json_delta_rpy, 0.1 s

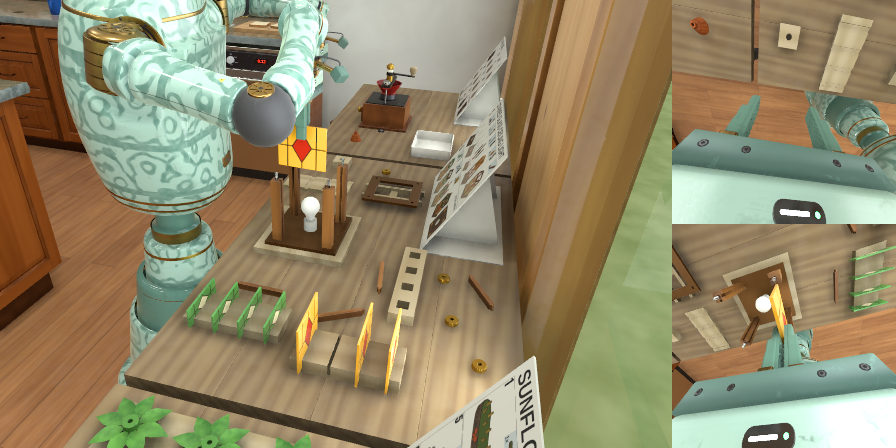R 347 -100 1091, -1 -1 -100, -22 -98 1, 3. L 305 401 1041, 2 1 -100, -24 -97 -1, 64. Base. Camera 502 -1088 1468, -7 86 -51, 99 10 3

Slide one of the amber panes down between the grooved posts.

{"right": {"position": {"x": -0.3, "y": 0.4, "z": -0.7}, "grip": 0.00}}
